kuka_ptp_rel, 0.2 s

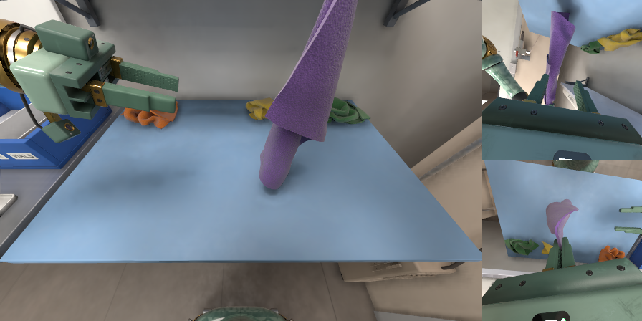R joints 161 13 -98 61 -115 158 -33, 494 -90 1196, 1 0 -100, -34 94 0, 3. L joints 127 71 -87 129 150 -42 157, 461 103 1053, 17 -93 -33, 98 18 0, 50. Torso joints 142. Base. Head 0 50. Camera 241 0 1166, 64 0 -77, 0 -100 0

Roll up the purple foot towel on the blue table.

R: PTP_REL {A1 -0.04, A2 0.05, A3 -0.02, A4 -0.01, A5 -0.02, A6 -0.01, A7 -0.05}
R: GRIP(1.6)
L: PTP_REL {A1 -4.18, A2 -5.41, A3 0.89, A4 0.31, A5 -1.30, A6 6.49, A7 -4.49}
L: GRIP(37.7)
